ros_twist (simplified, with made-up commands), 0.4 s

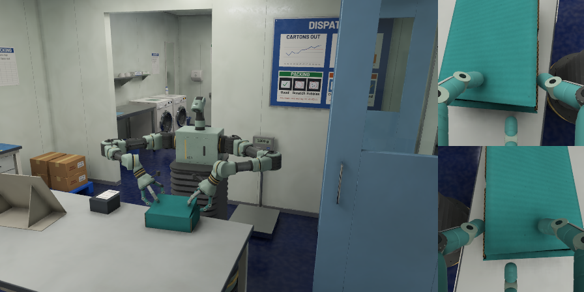R 490 -95 898, 7 59 -81, 88 -42 -23, 74, tips 0 -44 146, 40 23 147, -39 22 146. L 485 108 897, 12 -57 -81, -85 -48 22, 75, tips 0 44 146, 41 -24 147, -39 -22 146. Base. Camera 1946 566 1619, -94 -22 -26, -23 97 1

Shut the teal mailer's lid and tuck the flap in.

right_twist: {linear: {x: -0.013, y: -0.001, z: -0.033}, angular: {x: -0.02, y: 0.30, z: 0.00}}
right_gripper: {position: 0.071}
right_thumb: {thumb_x: 0.000, thumb_y: -0.004, thumb_z: 0.000}
right_index: {index_x: -0.003, index_y: -0.001, index_z: -0.001}
right_middle: {middle_x: 0.000, middle_y: 0.000, middle_z: 0.000}
left_twist: {linear: {x: -0.012, y: 0.000, z: -0.033}, angular: {x: -0.02, y: 0.30, z: 0.00}}
left_gripper: {position: 0.071}
left_thumb: {thumb_x: 0.000, thumb_y: 0.004, thumb_z: 0.001}
left_index: {index_x: -0.004, index_y: 0.000, index_z: 0.001}
left_middle: {middle_x: 0.000, middle_y: 0.000, middle_z: 0.000}
cmd_vel: {linear: {x: 0.000, y: 0.000}, angular: {z: 0.000}}
